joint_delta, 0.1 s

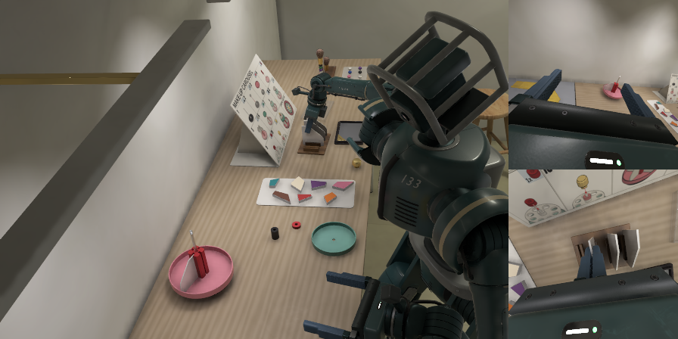R joints 110 132 -107 72 -95 69 -26, 67 -768 79, 24 -16 -96, -55 -84 1, 2. L joints 11 35 33 135 -92 72 -13, 410 262 394, 75 -66 -7, -66 -75 0, 110. Torso joints 409. Base. Camera 619 872 1171, -16 -79 -59, -95 28 -12

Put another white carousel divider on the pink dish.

R469499542518510524512498
